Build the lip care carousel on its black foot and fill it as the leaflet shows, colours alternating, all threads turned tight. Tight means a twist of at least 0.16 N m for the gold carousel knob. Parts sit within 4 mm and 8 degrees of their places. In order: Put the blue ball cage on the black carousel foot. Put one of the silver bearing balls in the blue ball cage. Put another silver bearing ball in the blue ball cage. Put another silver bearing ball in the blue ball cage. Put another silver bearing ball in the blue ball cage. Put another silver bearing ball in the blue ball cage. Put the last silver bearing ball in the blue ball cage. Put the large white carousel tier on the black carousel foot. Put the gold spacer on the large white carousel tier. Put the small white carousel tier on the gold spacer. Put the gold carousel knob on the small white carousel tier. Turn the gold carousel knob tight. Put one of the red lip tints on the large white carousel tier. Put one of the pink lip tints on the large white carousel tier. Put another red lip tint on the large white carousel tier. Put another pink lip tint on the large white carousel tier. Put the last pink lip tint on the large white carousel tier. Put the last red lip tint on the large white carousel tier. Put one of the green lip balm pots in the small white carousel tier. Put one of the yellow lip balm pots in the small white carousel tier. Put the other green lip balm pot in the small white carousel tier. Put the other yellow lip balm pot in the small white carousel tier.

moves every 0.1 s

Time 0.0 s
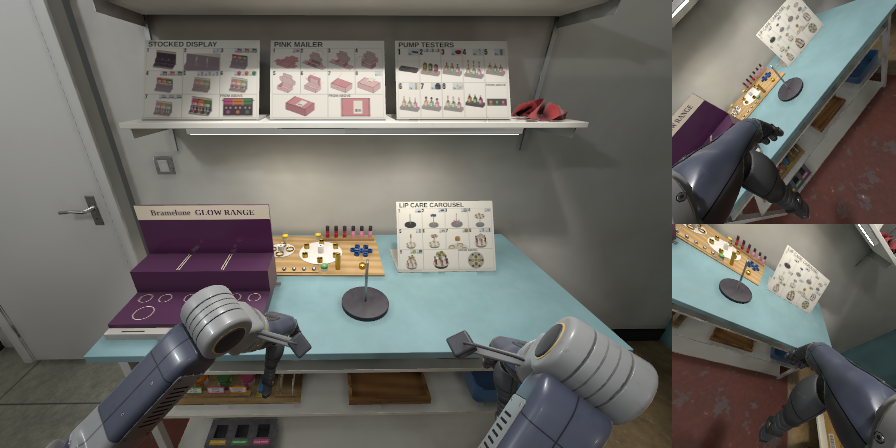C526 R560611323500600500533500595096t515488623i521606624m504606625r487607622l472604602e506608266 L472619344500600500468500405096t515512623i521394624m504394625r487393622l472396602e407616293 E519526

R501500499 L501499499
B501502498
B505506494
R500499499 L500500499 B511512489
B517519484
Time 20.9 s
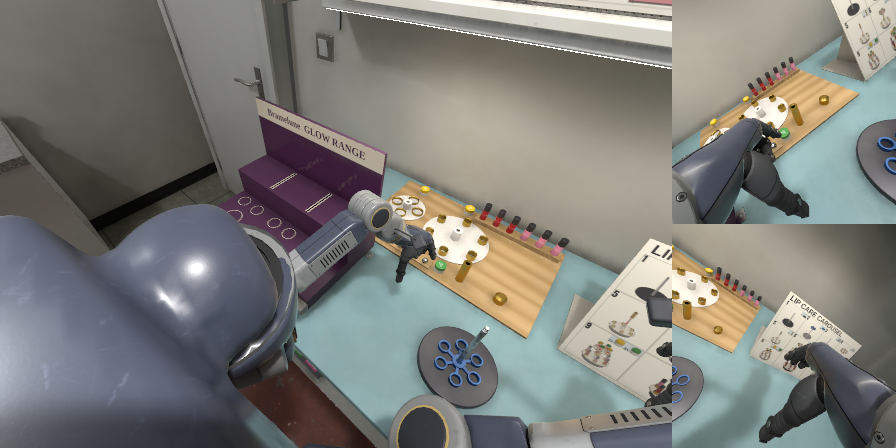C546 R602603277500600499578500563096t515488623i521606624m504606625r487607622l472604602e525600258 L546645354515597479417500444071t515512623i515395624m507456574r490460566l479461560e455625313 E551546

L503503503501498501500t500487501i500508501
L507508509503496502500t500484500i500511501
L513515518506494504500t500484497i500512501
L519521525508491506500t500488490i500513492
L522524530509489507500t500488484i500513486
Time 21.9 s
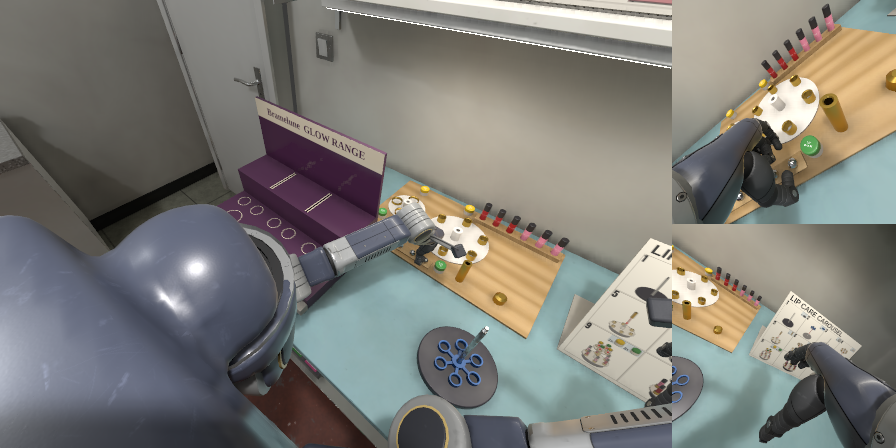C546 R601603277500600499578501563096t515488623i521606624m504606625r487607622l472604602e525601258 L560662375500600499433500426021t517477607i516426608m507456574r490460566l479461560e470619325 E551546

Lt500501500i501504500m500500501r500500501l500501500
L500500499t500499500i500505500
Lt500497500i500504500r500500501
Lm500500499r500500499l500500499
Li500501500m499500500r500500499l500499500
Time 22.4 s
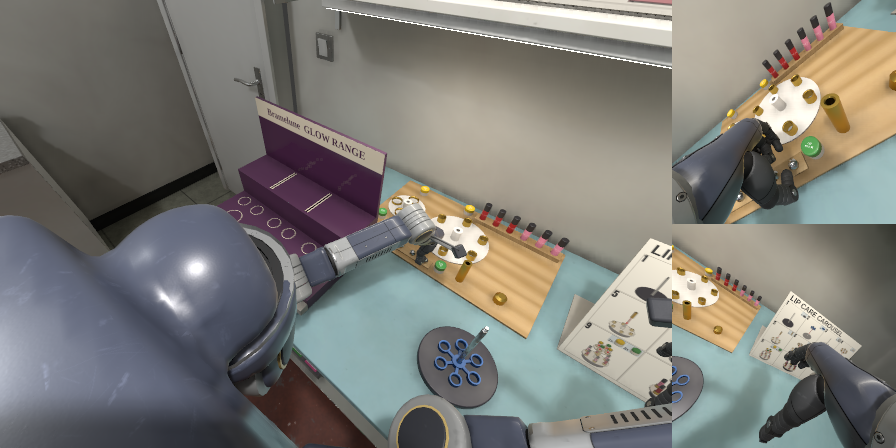C546 R601603277500600499578501563096t515488623i521606624m504606625r487607622l472604602e525600258 L561662375500600500433500425016t517475606i517431607m507456574r490460566l479461559e471619325 E551546

Lt500500499i500502500m500500499
Lt501497499i501505499m500500498r500500498l500499498
Lt501500500i500501500m501500500r500500501l501500500
Li500499501m500500501r500500501
Lt500501501
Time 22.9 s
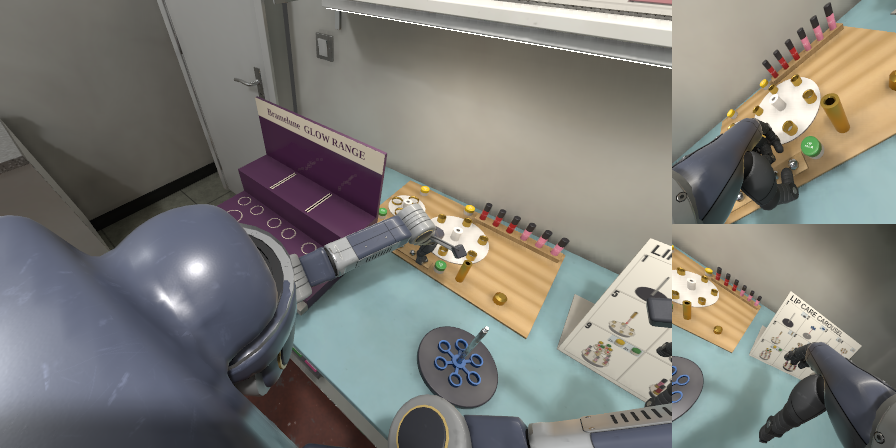C546 R601603277500600499578500563096t515488623i521606624m504606625r487607622l472604602e525600258 L561662375500600500433500425015t517474606i517433608m506456574r490460566l479461560e471619325 E551546

hold
L499499499i500499500
hold
L500499499
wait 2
L500506499
L500514499
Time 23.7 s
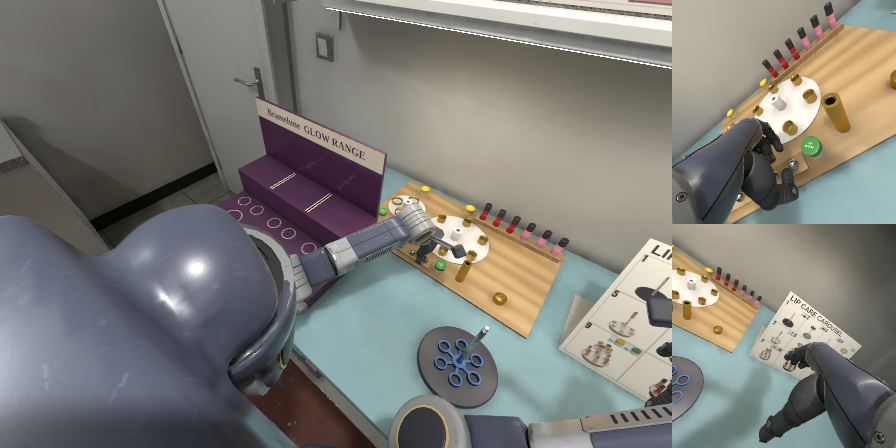C546 R601603277500600499578501563096t515488623i521606624m504606625r487607622l472604602e525600258 L561663376500600500433500425015t517474606i517432608m506456574r490460566l479461560e471619325 E551546

L500516499
L499514499
L499508498501500500500
hold
L500499499
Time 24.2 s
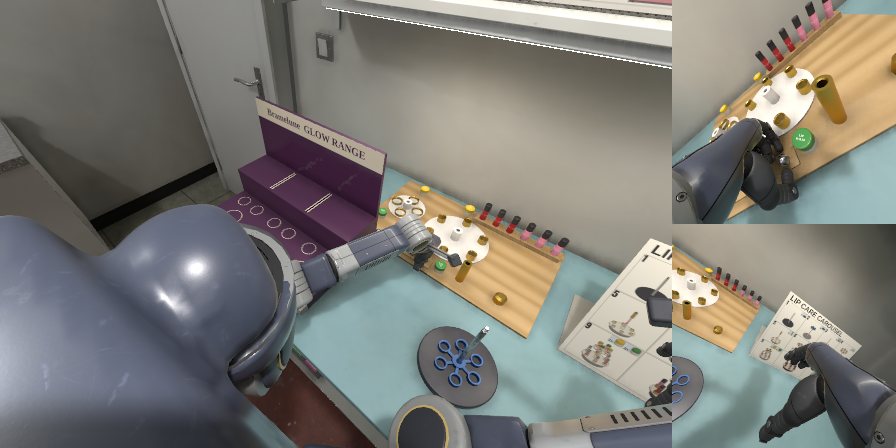C546 R601603277500600499578500563096t515488623i521606624m504606625r487607622l472604602e525600258 L560670376500600500433500425015t517474606i517432608m506456574r490460566l479461560e471620323 E551546

hold
Lt500496500i500505500
Lt500495500
Lt500499500i501505500
Lt500498499i500502499
Lt500496498i501505497m500500498r500500498l500500498
Lt500493497i501506496m500500497r500500497
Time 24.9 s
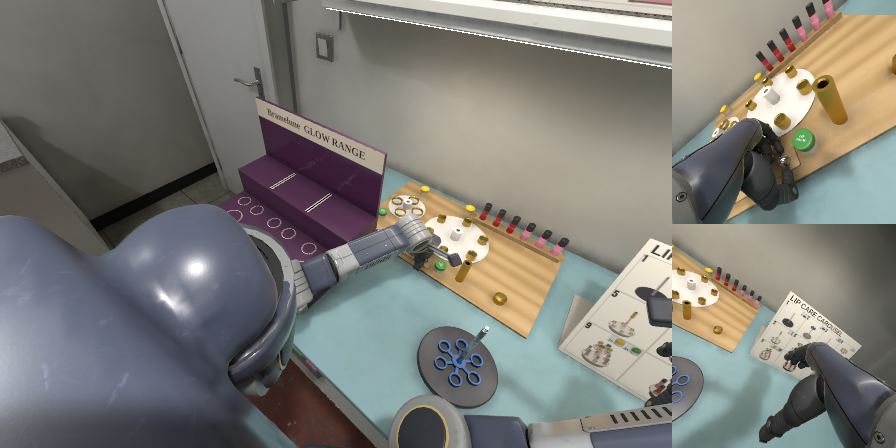C546 R601603277500600499578501563096t515488623i521606624m504606625r487607622l472604602e525600258 L561670376500600500433500425014t517474607i517434609m506456574r490460566l479461559e471620323 E551546

L500498499m500500497l500500497
L500493499m500500497r500500497
L500485498i501507497m500500497r500500497l501500498
L500473495500501500500t501494498i501505498m500500497r500500497l501499498
L499467489500503500500t500497500i500503500m500500497r500500497l501499498e496493508
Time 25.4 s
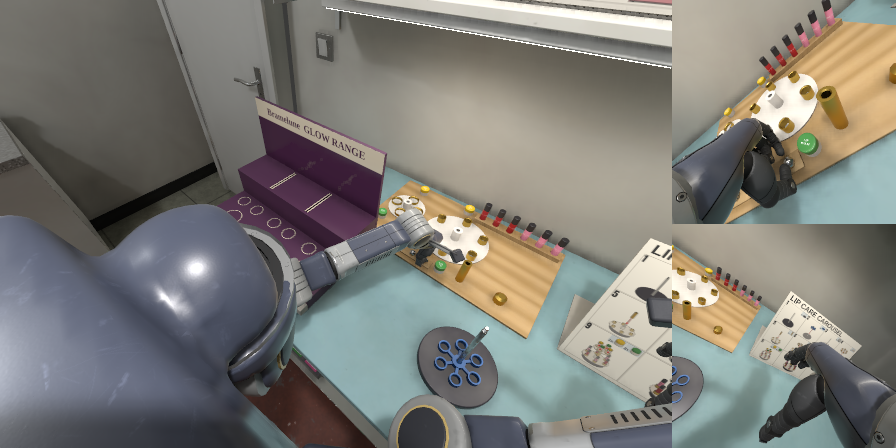C546 R601603277500600499578501563096t515488623i521606624m504606625r487607622l472604602e525600258 L561664375500600500433500426004t518468604i518440605m506456569r490460561l479460556e471620324 E551546

L499467477500505501500t500502502i500500503m500500506r500500505l500501504
L498471464500506501500t500499502i500502503
L499481459500505500500t500498501i500503501
L499492475t500496500i500505500
Lt500496500i501505500
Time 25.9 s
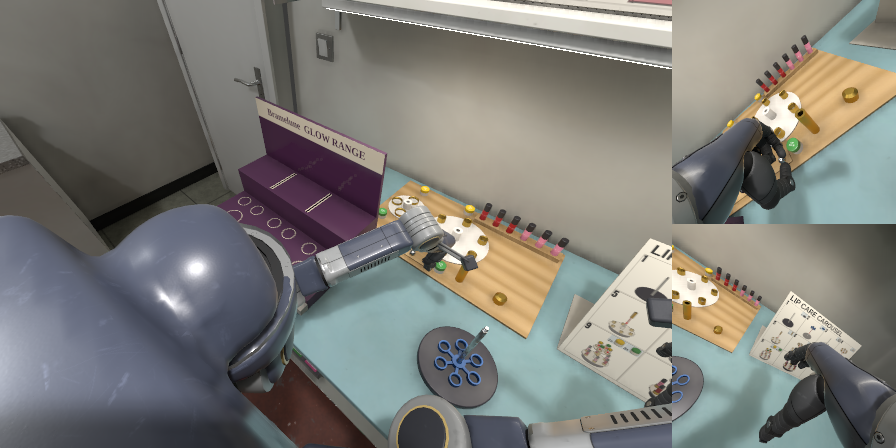C546 R601603277500600499578501563096t515488623i521606624m504606625r487607622l472604602e525601258 L560651361500600501427501431001t518466606i518443608m506457574r490460566l479461559e467621322 E551546

L500500499t500497500i501505500
Lt500497500i501504500
hold
Lt500497500i500501500
L500501501t500507500i499489500
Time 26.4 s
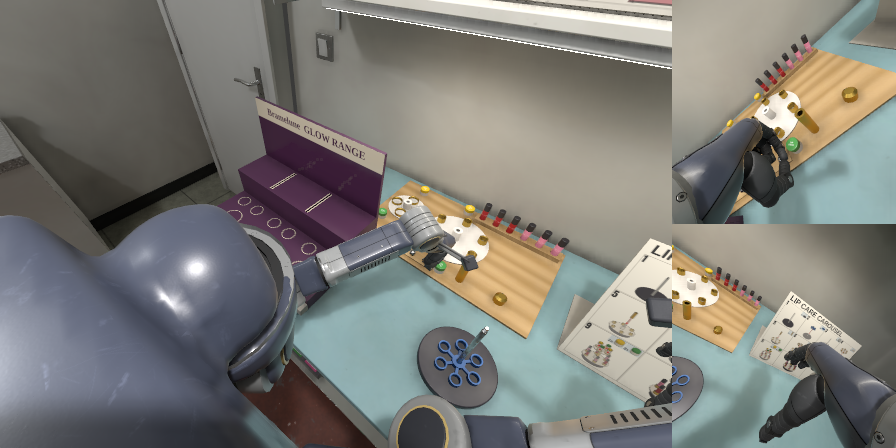C546 R601603277500600499578501563096t515488623i521606624m504606625r487607622l472604602e525601258 L560652360500600500427500431000t518461607i520448608m506456575r490460566l479461559e468621322 E551546

L500505507500499500500t500512500i498484500
L500511516500497500500t500512500
L501517524500496500500
L501518526500495500500
L500516524500496500500
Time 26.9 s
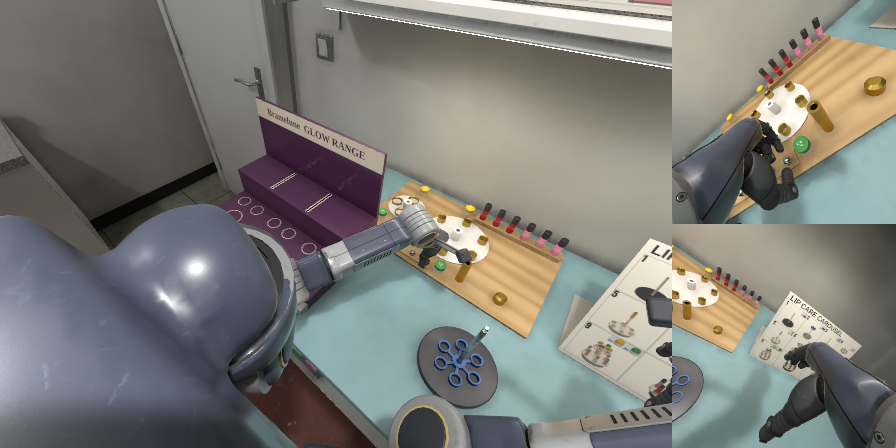C546 R601603277500600499578500563096t515488623i521606624m504606625r487607622l472604602e525601258 L560658369500600500431499428014t518473606i518433608m506456575r490460566l479461559e470620324 E551546

L500511516501497499500
L500505508
L500501502
hold
hold
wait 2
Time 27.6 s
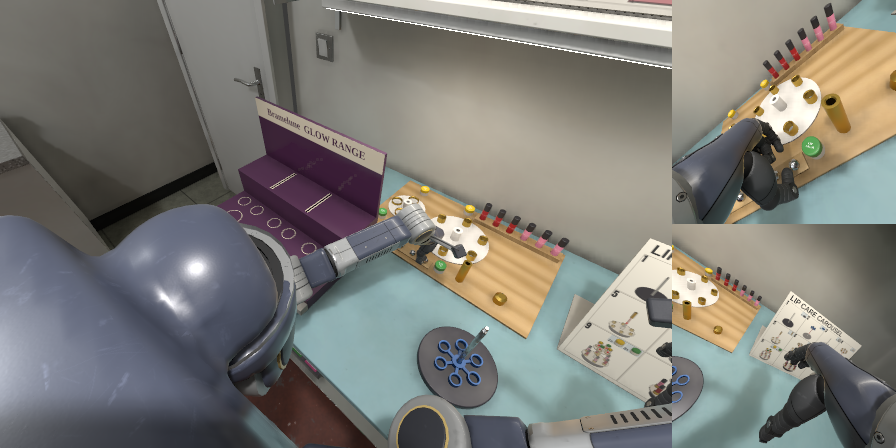C546 R601603277500600499578501563096t515488623i521606624m504606625r487607622l472604602e525601258 L561662376500600500433500425014t518474607i518432608m506456575r490460566l479461559e471619324 E551546

hold
L500507498500500501500
L500514498
L500517498
L499515499
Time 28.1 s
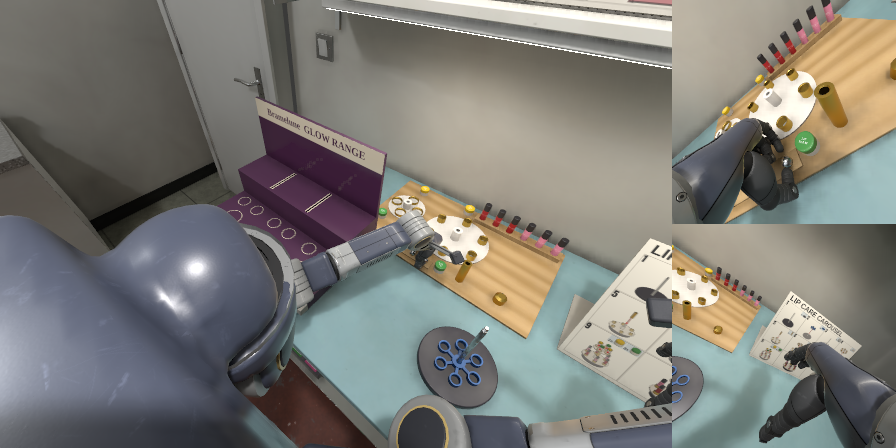C546 R601603277500600499578500563096t515488623i521606624m504606625r487607622l472604602e525601258 L561667375499600500433500425014t518474607i518432608m506456575r490460566l479461559e471620323 E551546

L499509499
hold
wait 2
Lt500495500i500506500
hold
Lt500500499i500501499
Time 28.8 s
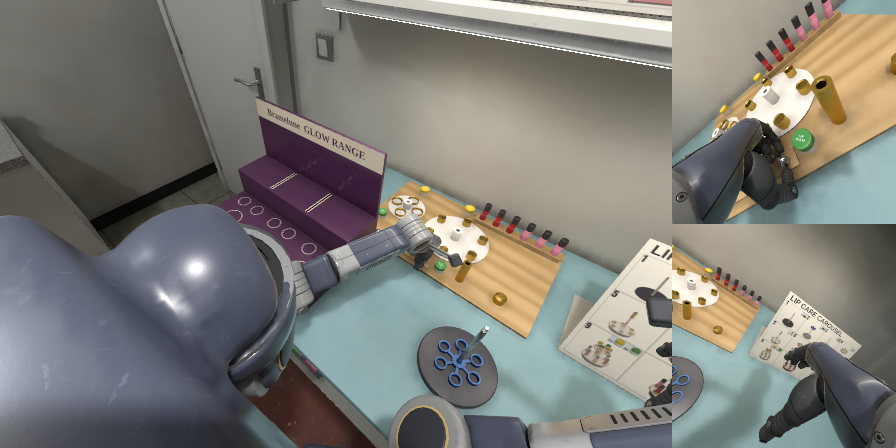C546 R601603277500600499578500563096t515488623i521606624m504606625r487607622l472604602e525601258 L561670376500600500433500426014t517474608i517434609m506456575r490460566l479461559e472621323 E551546

Lt500497498i501503497m500500499r500500499
Lt500494497i501506496m500500497r500500497l500499498
Lt500493498i501507497l501500497
Lm500500497r500500497l501500497
Lm500500497r500500497l501500497
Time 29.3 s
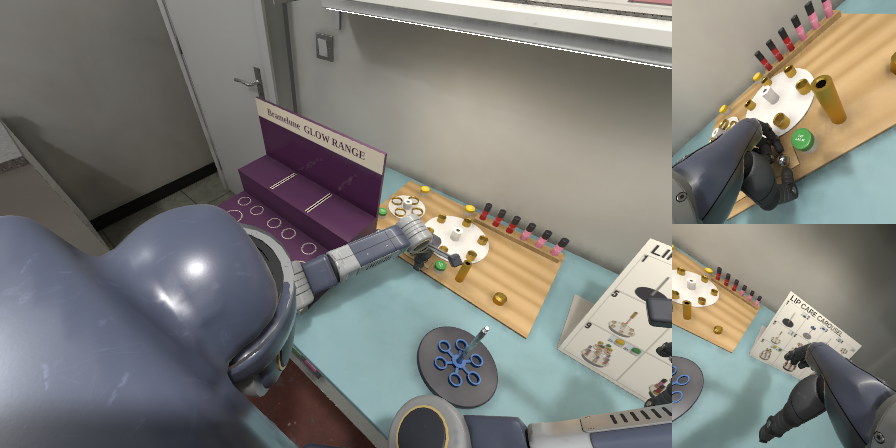C546 R601603277500600499578501563096t515488623i521606624m504606625r487607622l472604602e525601258 L560670375500600500433500425014t517474607i517433608m506456572r490460563l479461557e471621323 E551546

Lm500500497r500500497
Lm500500497r500500497l500500498
Lm500500497r500500497l500500498
Lt500496499i500504499m500500499r500500499l500500499
Lt500500499i500501500m500500502r500500501l500500501
L500498499t500501500i500499500
